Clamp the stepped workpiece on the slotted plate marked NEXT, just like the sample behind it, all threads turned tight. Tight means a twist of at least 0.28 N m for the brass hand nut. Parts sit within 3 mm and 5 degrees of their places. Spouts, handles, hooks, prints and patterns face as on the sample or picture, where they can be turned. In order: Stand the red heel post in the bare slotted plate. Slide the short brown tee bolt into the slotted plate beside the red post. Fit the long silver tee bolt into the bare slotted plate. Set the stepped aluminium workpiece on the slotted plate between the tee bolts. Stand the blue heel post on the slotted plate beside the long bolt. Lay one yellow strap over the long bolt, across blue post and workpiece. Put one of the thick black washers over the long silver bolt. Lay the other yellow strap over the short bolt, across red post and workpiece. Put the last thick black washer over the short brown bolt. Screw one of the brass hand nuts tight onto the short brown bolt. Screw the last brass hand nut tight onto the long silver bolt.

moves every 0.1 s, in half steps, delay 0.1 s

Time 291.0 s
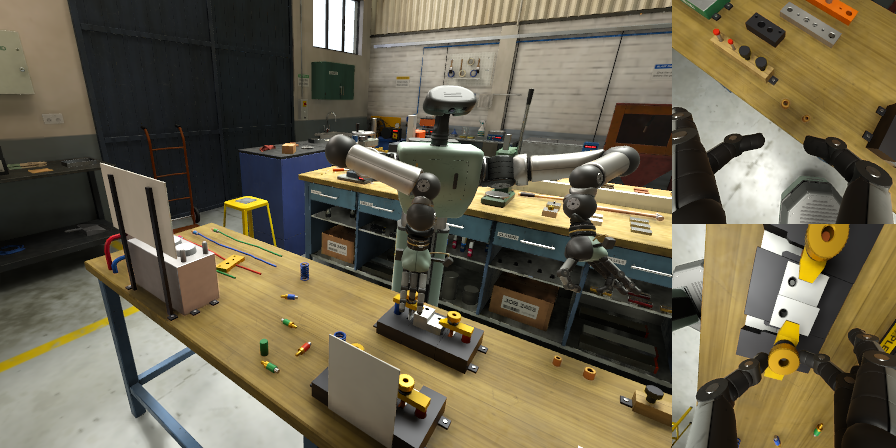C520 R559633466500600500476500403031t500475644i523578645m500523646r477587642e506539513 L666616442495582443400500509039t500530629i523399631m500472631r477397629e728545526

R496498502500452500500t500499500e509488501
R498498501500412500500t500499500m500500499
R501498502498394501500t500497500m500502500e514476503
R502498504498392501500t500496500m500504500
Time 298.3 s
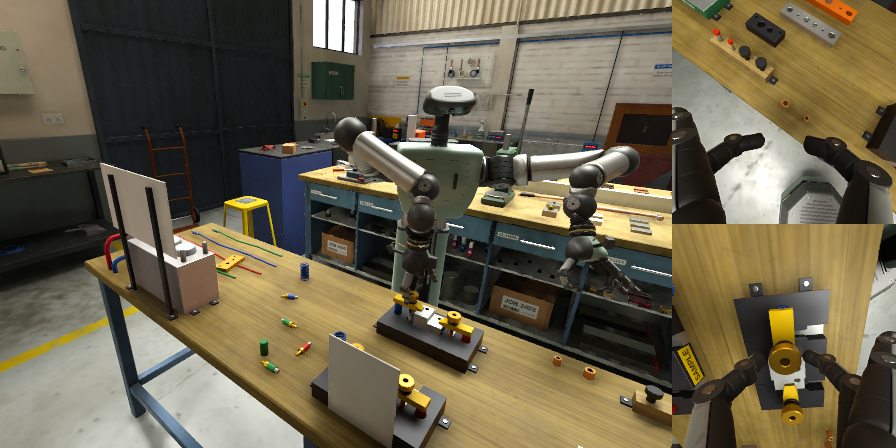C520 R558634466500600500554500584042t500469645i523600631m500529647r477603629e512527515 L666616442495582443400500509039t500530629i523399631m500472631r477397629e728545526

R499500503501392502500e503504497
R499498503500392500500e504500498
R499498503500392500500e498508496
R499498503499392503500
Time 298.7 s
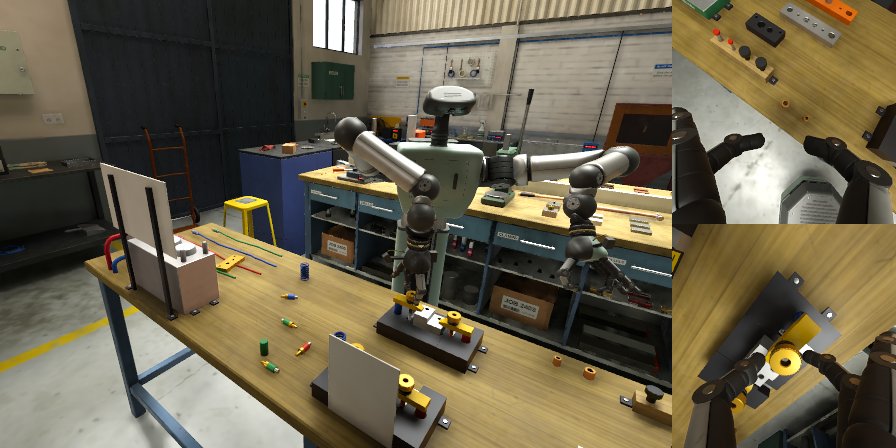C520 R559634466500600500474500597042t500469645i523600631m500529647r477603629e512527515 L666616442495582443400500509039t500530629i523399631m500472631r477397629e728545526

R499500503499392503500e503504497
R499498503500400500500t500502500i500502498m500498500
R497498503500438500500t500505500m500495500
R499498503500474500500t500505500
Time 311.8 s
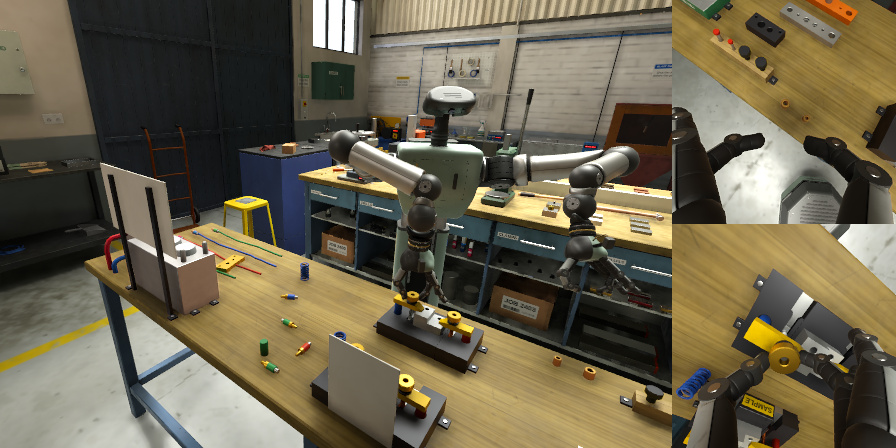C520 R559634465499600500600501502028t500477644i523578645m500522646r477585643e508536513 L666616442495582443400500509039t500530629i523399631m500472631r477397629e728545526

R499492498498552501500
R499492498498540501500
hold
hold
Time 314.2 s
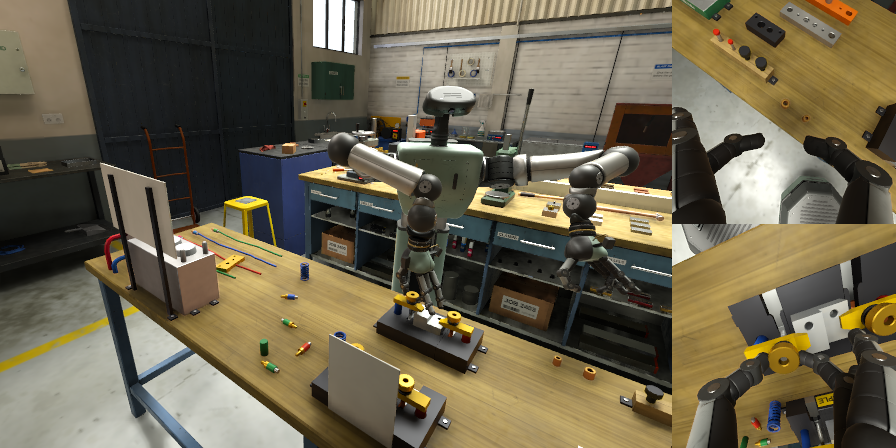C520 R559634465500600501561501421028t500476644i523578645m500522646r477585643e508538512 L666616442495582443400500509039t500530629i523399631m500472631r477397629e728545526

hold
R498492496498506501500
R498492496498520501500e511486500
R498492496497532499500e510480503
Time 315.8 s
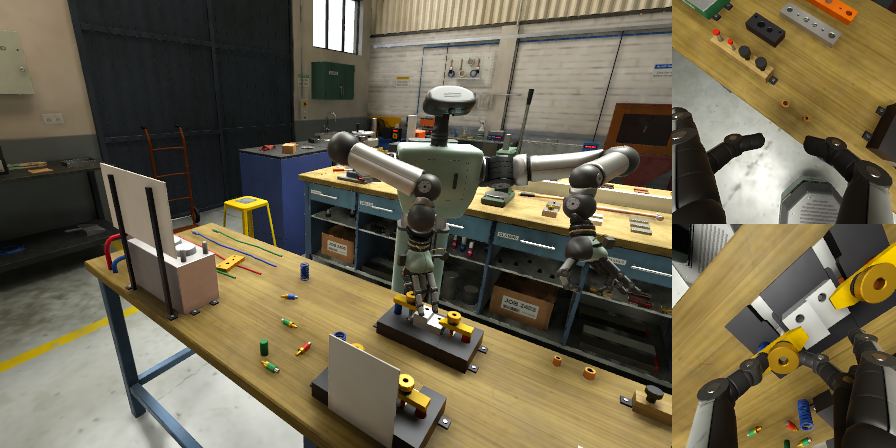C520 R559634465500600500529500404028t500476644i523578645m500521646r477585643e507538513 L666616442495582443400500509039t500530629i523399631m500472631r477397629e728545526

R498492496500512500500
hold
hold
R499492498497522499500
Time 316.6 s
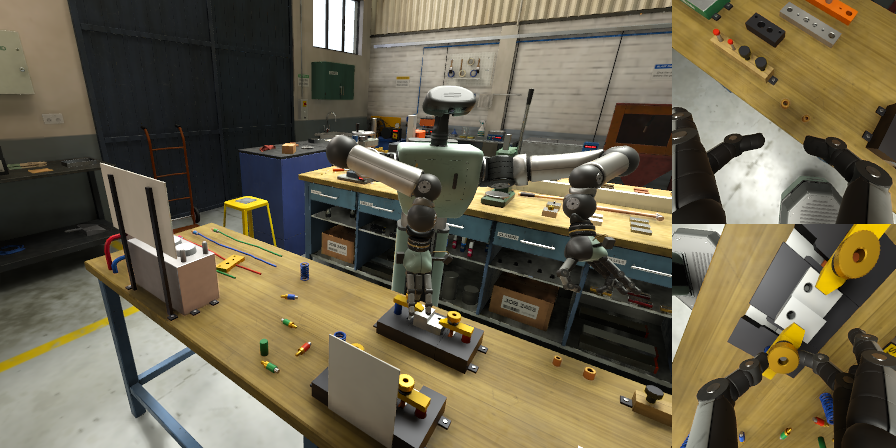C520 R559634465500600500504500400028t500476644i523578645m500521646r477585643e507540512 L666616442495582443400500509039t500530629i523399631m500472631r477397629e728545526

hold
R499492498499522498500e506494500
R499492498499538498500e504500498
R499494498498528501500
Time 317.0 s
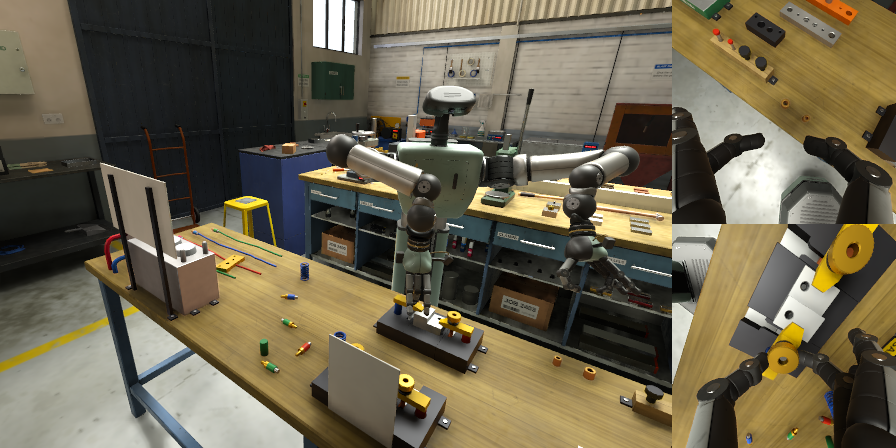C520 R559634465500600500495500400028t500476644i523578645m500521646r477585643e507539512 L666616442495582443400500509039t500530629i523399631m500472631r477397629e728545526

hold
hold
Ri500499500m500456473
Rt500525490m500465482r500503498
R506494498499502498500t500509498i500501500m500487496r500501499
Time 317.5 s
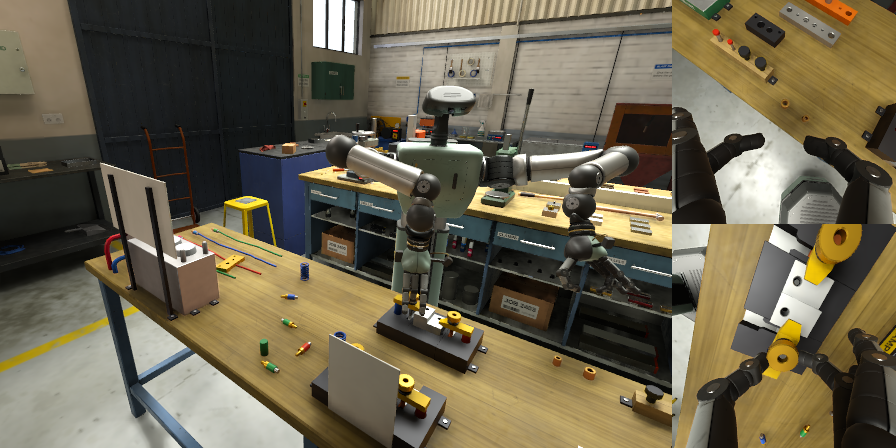C520 R558634465499600500486500401027t500476644i523577645m500521646r477585643e506540512 L666616442495582443400500509039t500530629i523399631m500472631r477397629e728545526

Rt500499500i500501500m500500501r500501500
R504494498m500501500
Rt500501499r500502499
Rt500501499m500501499
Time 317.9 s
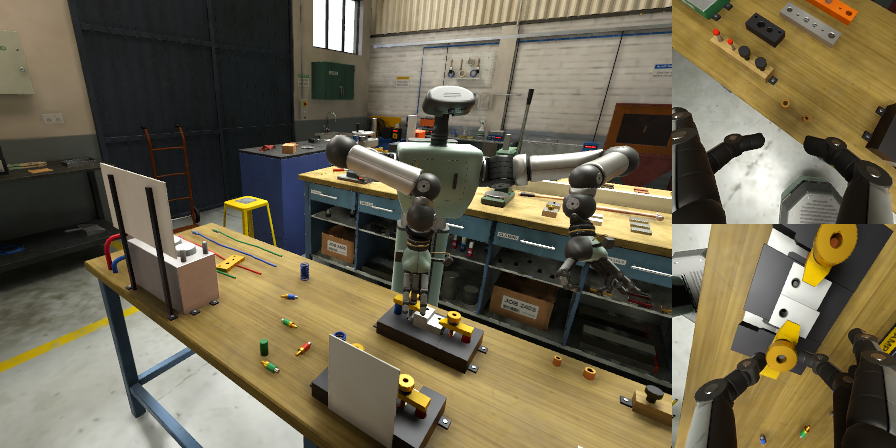C520 R558633465500600500486500401033t500472645i523579645m500522647r477585643e506540512 L666616442495582443400500509039t500530629i523399631m500472631r477397629e728545526

Rt500500499i500503499m500504499r500502499
Rt500496500i500510495m500509500r500507495
Rt500495500i500514492m500508501
Rt500494500i500516489r500511492
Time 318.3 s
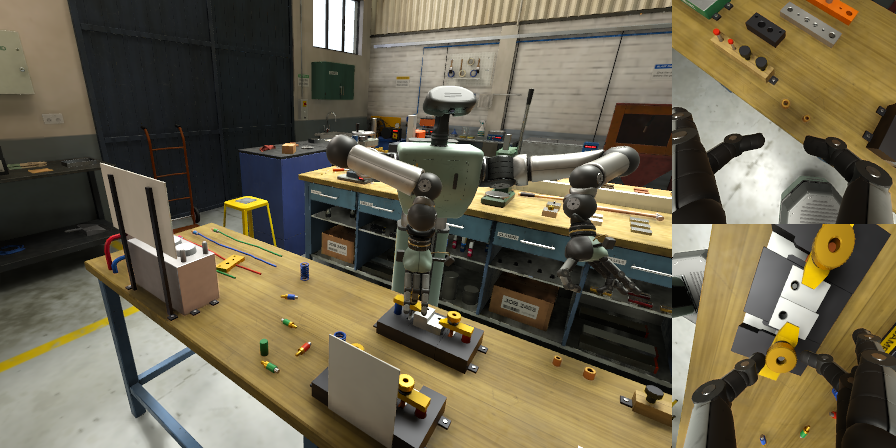C520 R559633464500600500486500401041t500469645i523585642m500528646r477588641e507539512 L666616442495582443400500509039t500530629i523399631m500472631r477397629e728545526

Rt500497500i500513490m500502500r500509493
Rt500501500i500510492
Rr500509492
R499500503500498500500r500510492
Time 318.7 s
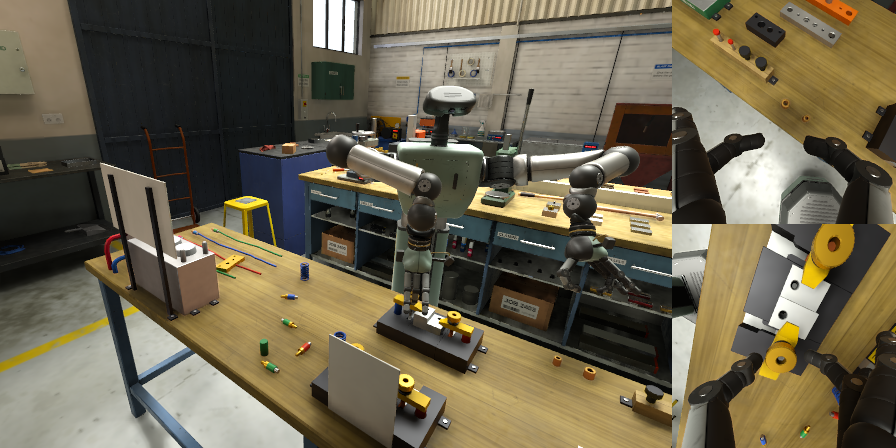C520 R559633464500600500486500401047t500466645i523600631m500531646r477593637e507539512 L666616442495582443400500509039t500530629i523399631m500472631r477397629e728545526

R499500503500496500500t500501500i500502499
R499498503500496500500r500507494
R497498503500488500500r500503497
R497500503500454500500
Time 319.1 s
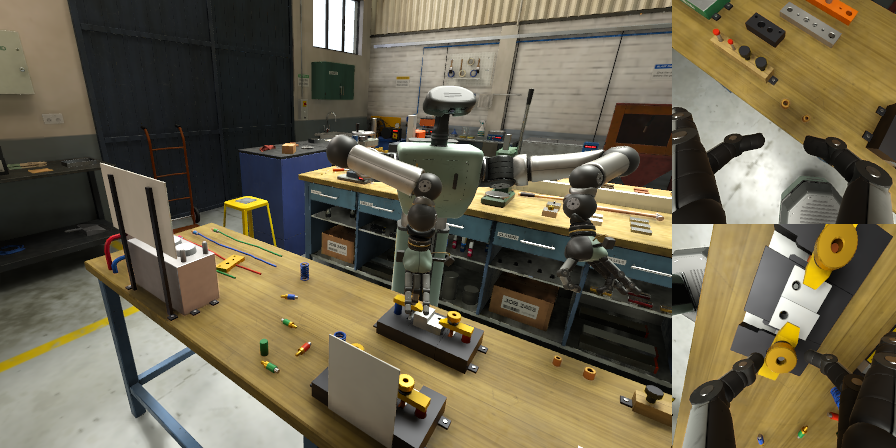C520 R559633464500600500489500401046t500467645i523602630m500531646r477602630e507539512 L666616442495582443400500509039t500530629i523399631m500472631r477397629e728545526

R498500505500416500500i500501499
R500500504500400500500i500502498e512476504
R498500505499396503500
R498500505499396503500
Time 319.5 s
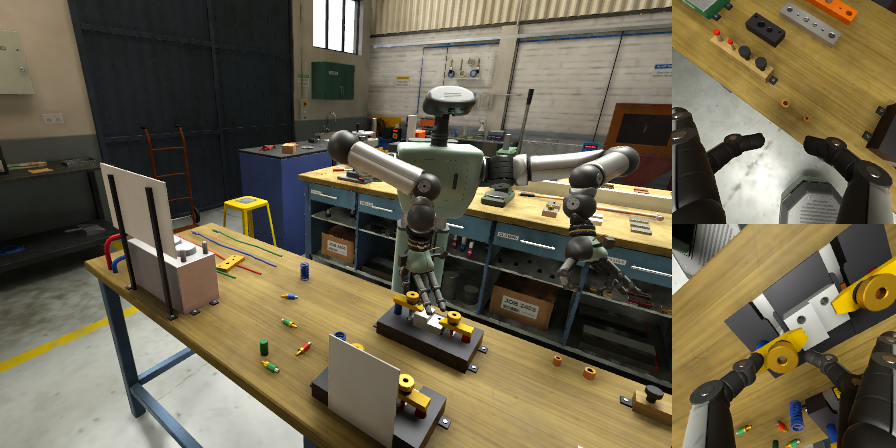C520 R559634465500600500549500413046t500467645i523601631m500531646r477602629e508536513 L666616442495582443400500509039t500530629i523399631m500472631r477397629e728545526

R498500505500404500500
R499500503500442500500
R498500501500480500500
hold
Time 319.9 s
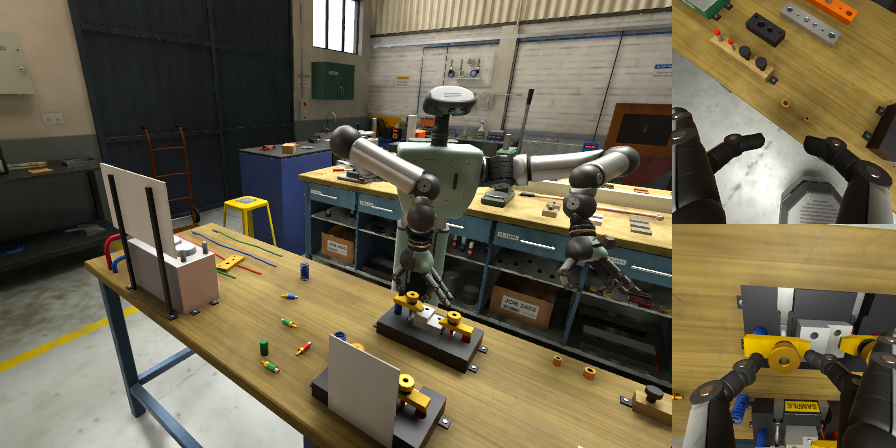C520 R559634465500600499588500452046t500467645i523601631m500531646r477603629e509533514 L666616442495582443400500509039t500530629i523399631m500472631r477397629e728545526

hold
R498498505t500501500i500502498m500499500
Rt500505500m500495500
Rt500508500m500492500
hold
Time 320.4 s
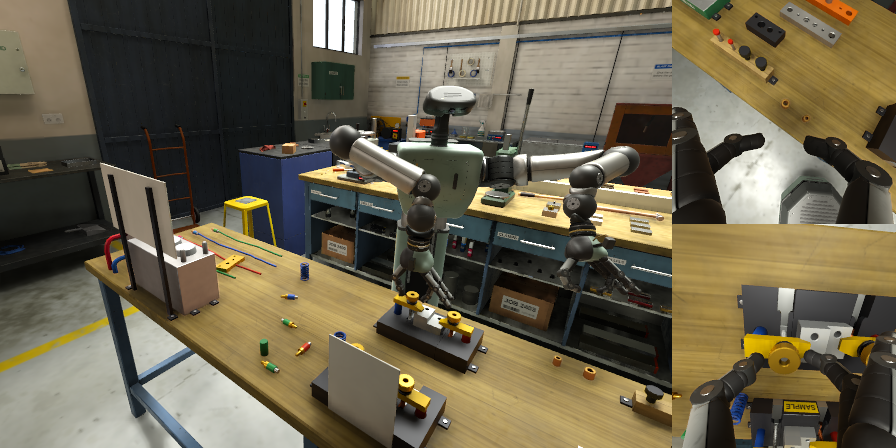C520 R559634465500600500588500453043t500468645i523600631m500530646r477603629e509533514 L666616442495582443400500509039t500530629i523399631m500472631r477397629e728545526

R499498503t500509498i500501499m500487497r500498502
Rt500519493i500499501m500471488r500495505
Rt500529486i500496503m500457476r500494505
Rt500531485i500494505m500455473r500494505
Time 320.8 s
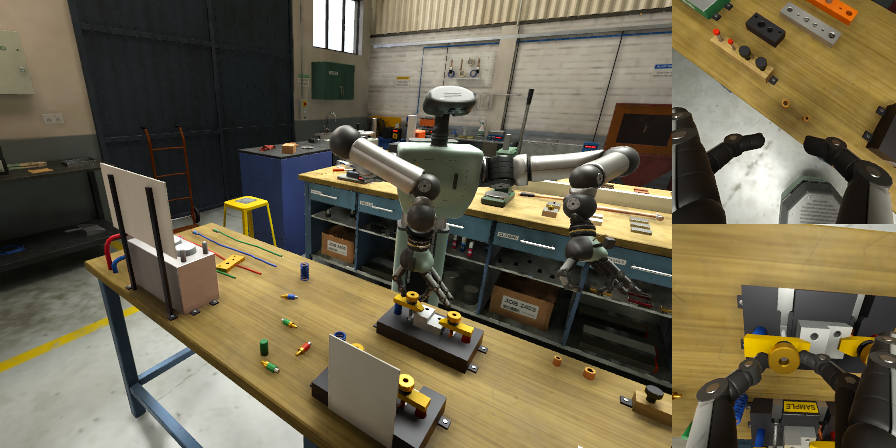C520 R559634465500600500588500453030t500475644i523599632m500523646r477601631e509533514 L666616442495582443400500509039t500530629i523399631m500472631r477397629e728545526

Rt500532485i500493505m500455473r500494505
Ri500493505r500494505
Ri500494504r500493505
Rt500530486i500494504r500495503
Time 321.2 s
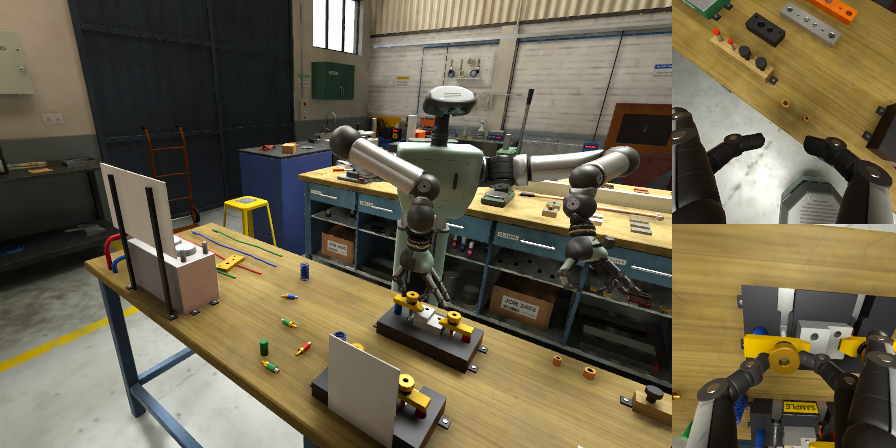C520 R559634465500600500588500453028t500477644i523592638m500522646r477594637e509533514 L666616442495582443400500509039t500530629i523399631m500472631r477397629e728545526

hold
Ri500496502m500456474r500497502
Rr500495503
R497496503
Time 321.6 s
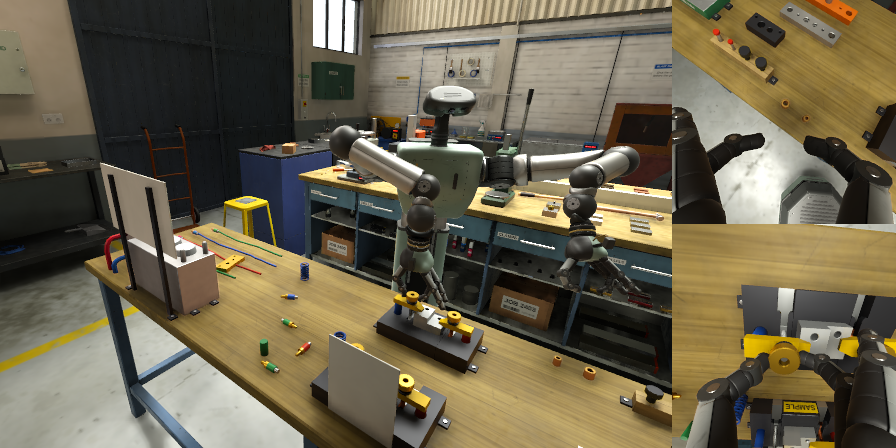C520 R559634465500600500588500453028t500477644i523586642m500522646r477588640e509533514 L666616442495582443400500509039t500530629i523399631m500472631r477397629e728545526

Ri500497502m500456475r500497501
Ri500496502r500498501
Rr500497501
hold
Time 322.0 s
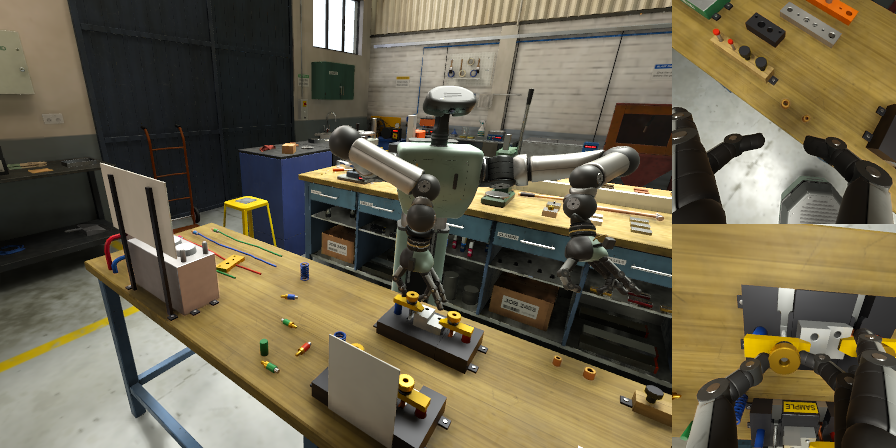C520 R559634465500600500588500453028t500477644i523583643m500522646r477583643e509533514 L666616442495582443400500509039t500530629i523399631m500472631r477397629e728545526

R499496503500512500500i500498500m500455473r500497501
R499496503500532500500t500531485i500498501m500454472r500496501e506500498
R497496503500536500500
R497496503500520500500
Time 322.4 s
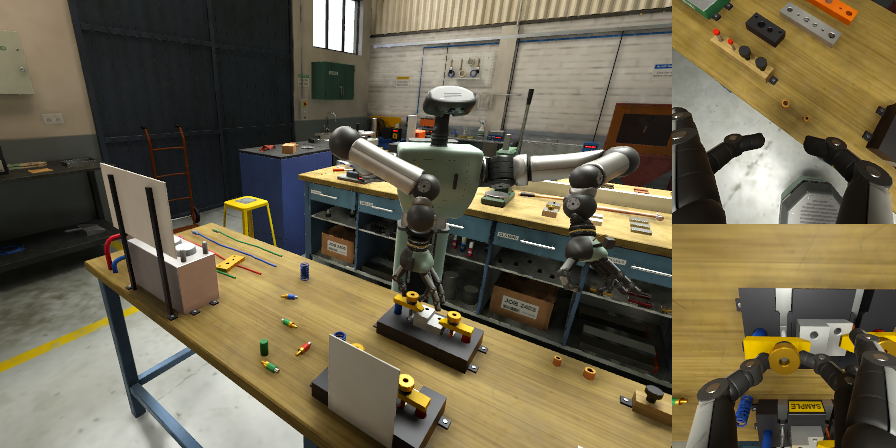C520 R559634465500600500583500444028t500477644i523579644m500523646r477579644e509533514 L666616442495582443400500509039t500530629i523399631m500472631r477397629e728545526

hold
hold
R499496503500518500500
R499496503500530500500
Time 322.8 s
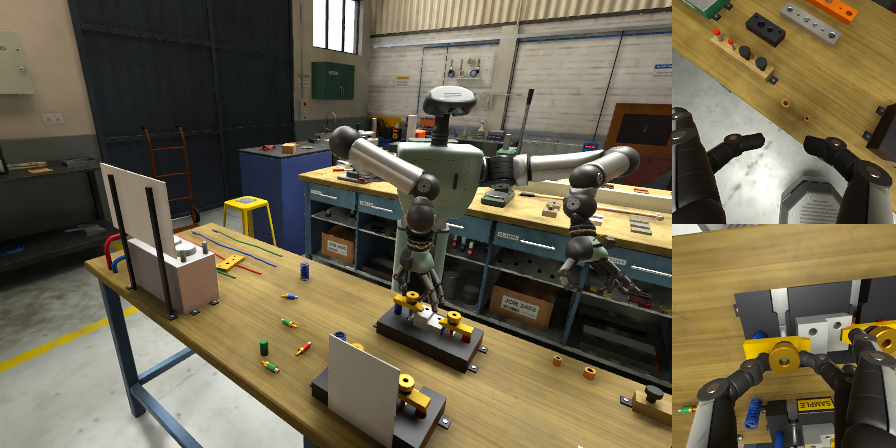C520 R559634465500600500578500438028t500477644i523579645m500523646r477577645e508533514 L666616442495582443400500509039t500530629i523399631m500472631r477397629e728545526

R496496502498522501500
R493496499498510501500
hold
hold
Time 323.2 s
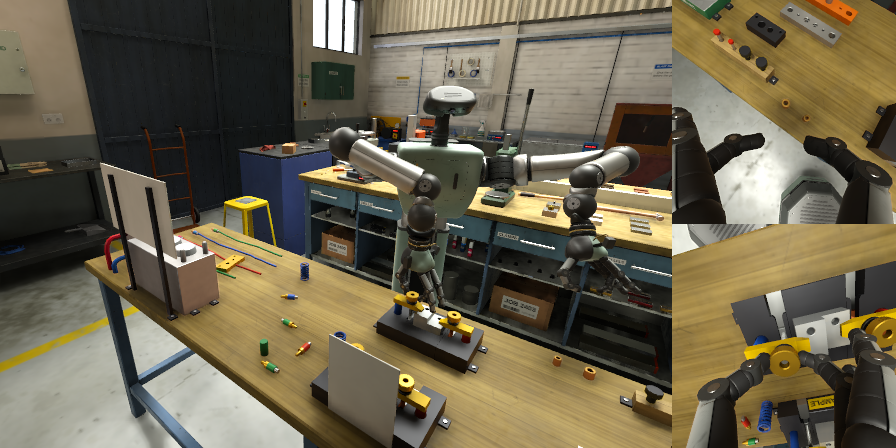C520 R559634466500600500569500428027t500477644i523579645m500522646r477577645e508534514 L666616442495582443400500509039t500530629i523399631m500472631r477397629e728545526

Rt500516494m500474489
Rt500499500m500499500
Rm500500501
Rm500500499
Rt500500499m500499499
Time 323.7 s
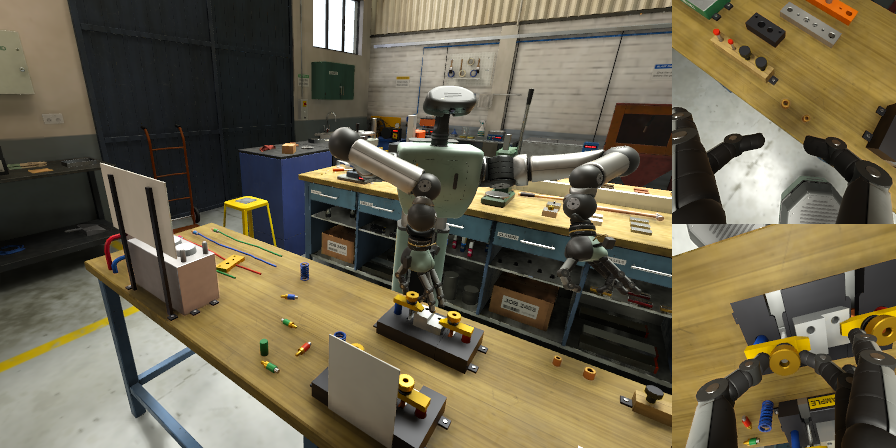C520 R559634466500600499569500427032t500475644i523579645m500525647r477577645e508534514 L666616442495582443400500509039t500530629i523399631m500472631r477397629e728545526

Rt500499500i500502499m500500499r500502499
Rt500495500i500504498m500503500r500505498
Rt500491501i500513492m500507500r500514493
Ri500516490m500507500r500514492
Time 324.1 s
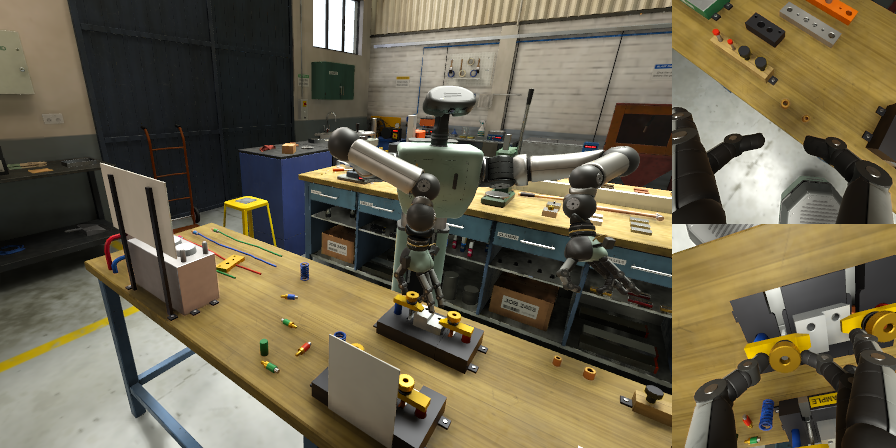C520 R558634465500600499568500427035t500474644i523580644m500526646r477579644e508534514 L666616442495582443400500509039t500530629i523399631m500472631r477397629e728545526

Ri500513491m500504500r500516490
Ri500511492r500513491
Rt500499500i500508494r500508494
Rr500504496
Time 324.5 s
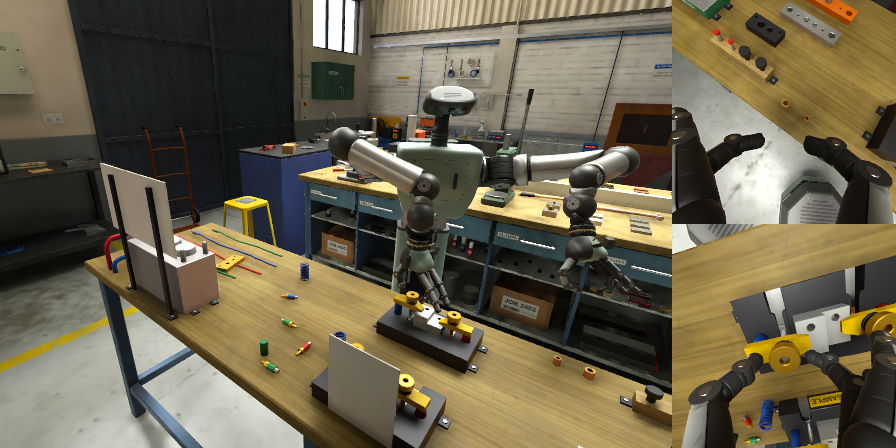C520 R559634465500600499569500427048t500466645i523596634m500532646r477598633e508534514 L666616442495582443400500509039t500530629i523399631m500472631r477397629e728545526

Ri500503497r500502498
Rr500502498
Ri500501499
hold
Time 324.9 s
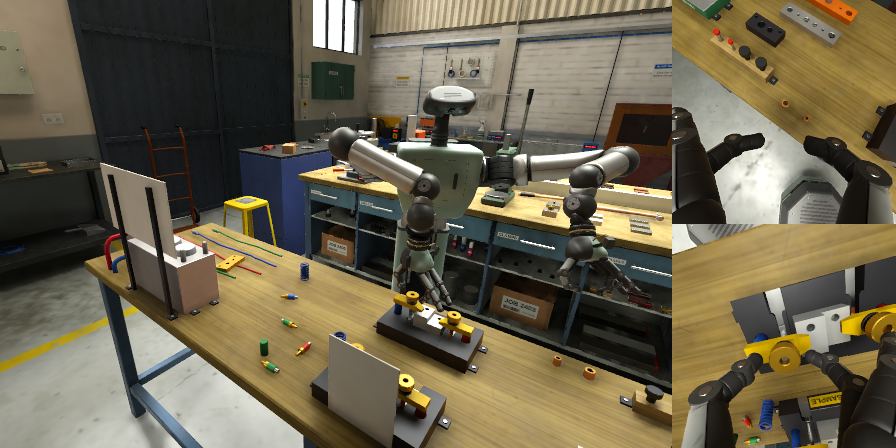C520 R559634465500600499569500427048t500466645i523602630m500532646r477602630e508534514 L666616442495582443400500509039t500530629i523399631m500472631r477397629e728545526

hold
hold
R499500503
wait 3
R497484503
R497468508496500500500t500498500m500502500
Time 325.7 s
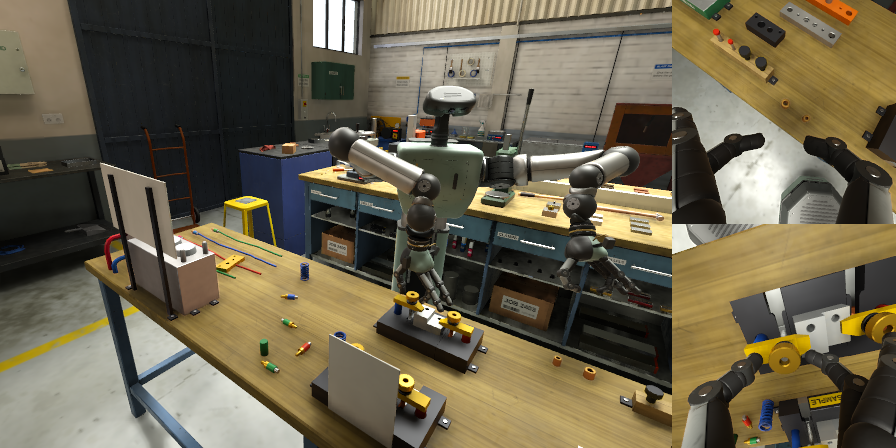C520 R559634466500600499569500427048t500466645i523602629m500532646r477602629e508534514 L666616442495582443400500509039t500530629i523399631m500472631r477397629e728545526

R496456517486500497500t500494500m500506500
R495450526477500496500t500491500m500509500
R492444529471500497500t500489500m500511500
R493442531468500496500t500488500m500511500e451470548
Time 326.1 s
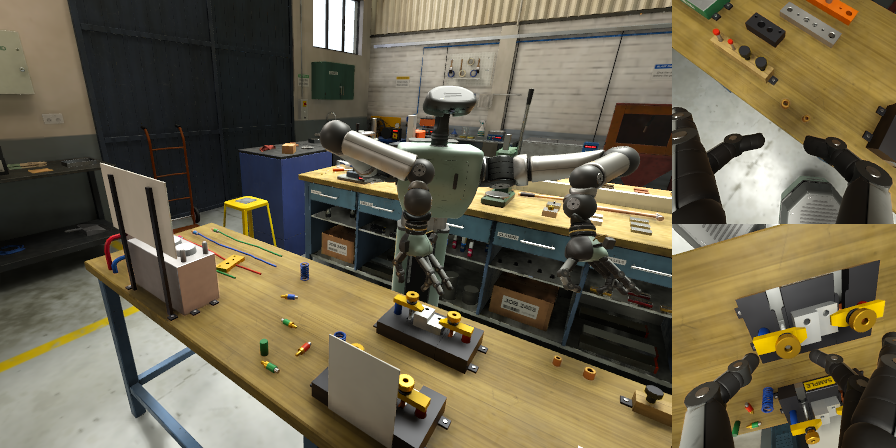C520 R558624469502599487569489428060t500460645i523602629m500539646r477602629e502530519 L666616442495582443400500509039t500530629i523399631m500472631r477397629e728545526

R495442530467500494500t500488500m500512500e453472549
R493444531468500496500t500487500m500512500e459476547
R495446530471500497500t500487500m500512500
R496452528474500495500t500487500m500511500
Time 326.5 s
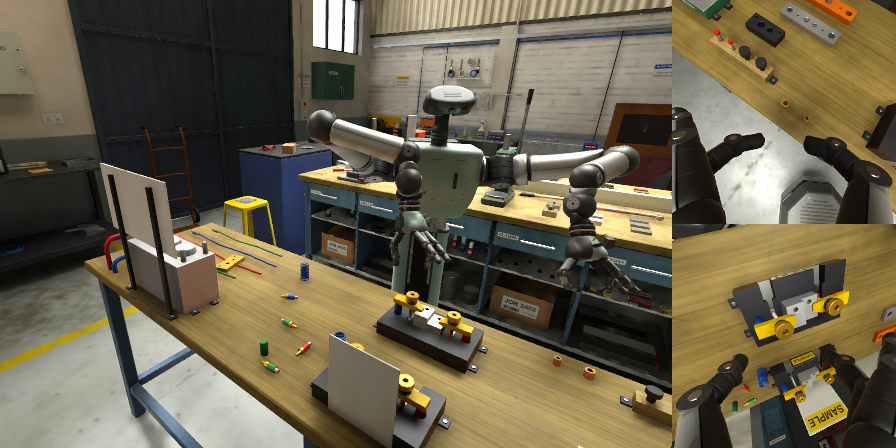C520 R557611475505593462568469433088t500447645i523602629m500553647r477602629e491523530 L666616442495582443400500509039t500530629i523399631m500472631r477397629e728545526

R496464521481500497500t500487500m500511500
R495476515487500499500m500511500
R497488508493500499500t500489500m500511500
Rt500491500m500509500
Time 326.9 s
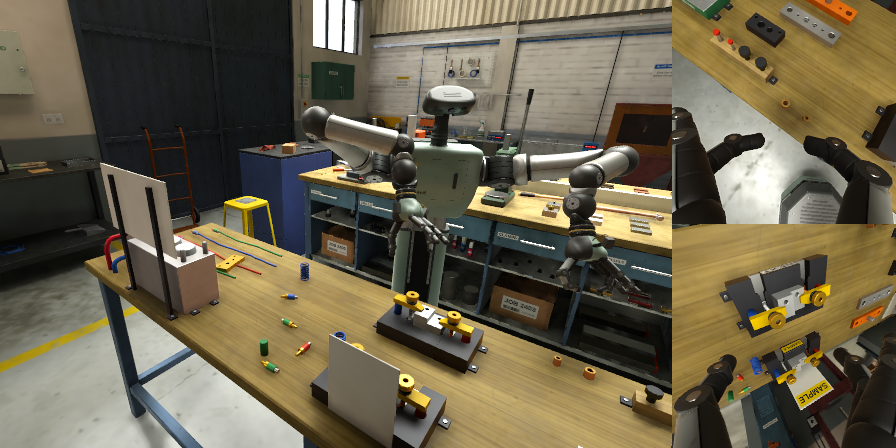C520 R557604478507586450567459438116t500433645i523602629m500567647r477602629e486521537 L666616442495582443400500509039t500530629i523399631m500472631r477397629e728545526

Rt500493500
Rt500496500
R499498503
hold
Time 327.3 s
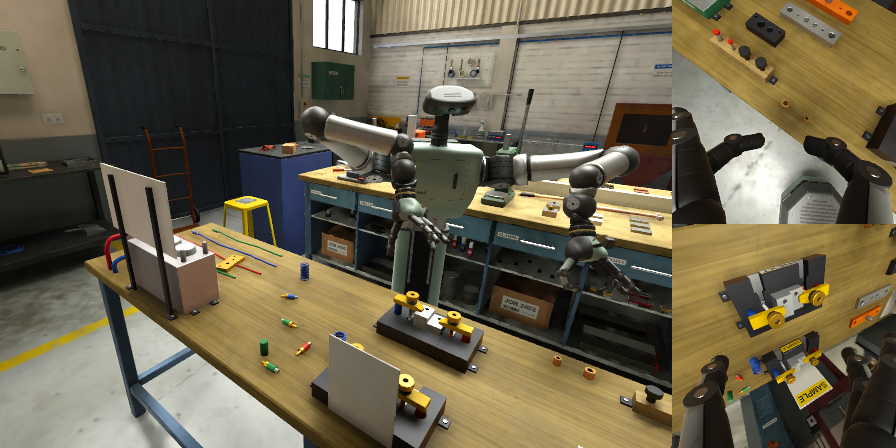C520 R557604478507586450567459438126t500425645i523602629m500575647r477602629e485521537 L666616442495582443400500509039t500530629i523399631m500472631r477397629e728545526

hold
hold
hold
hold
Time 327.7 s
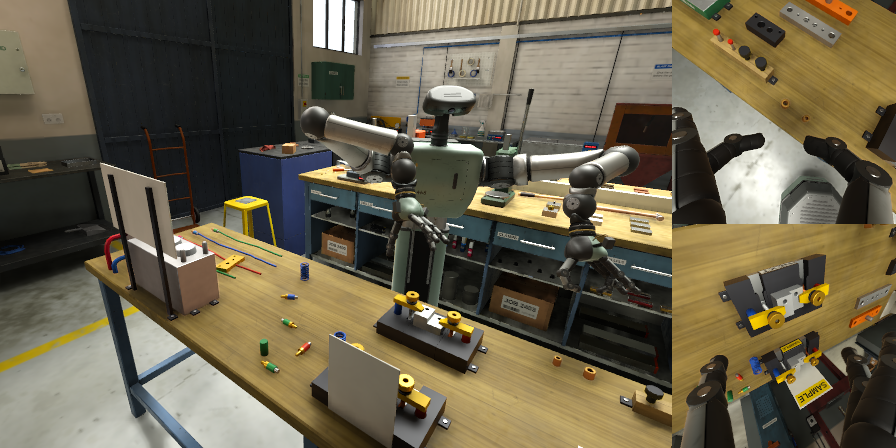C520 R557604478507586450567459438126t500424645i523602629m500575647r477602629e485521537 L666616442495582443400500509039t500530629i523399631m500472631r477397629e728545526

hold
hold
hold
hold
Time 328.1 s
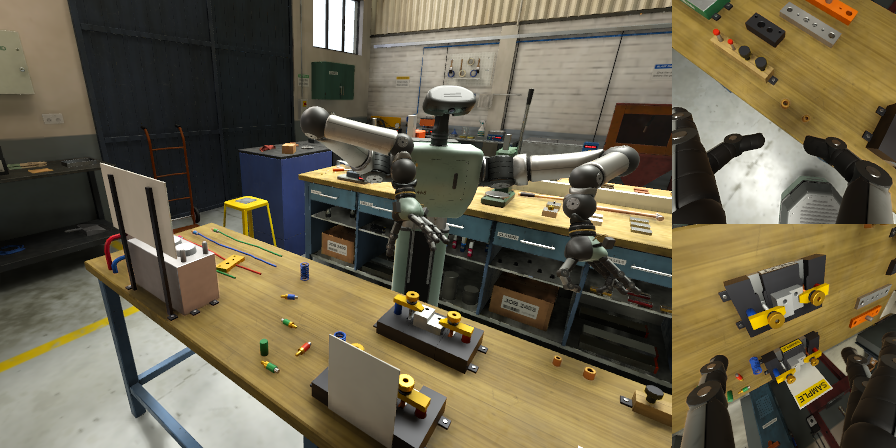C520 R557604478507586450567459438126t500424645i523602629m500575647r477602629e485521537 L666616442495582443400500509039t500530629i523399631m500472631r477397629e728545526

done
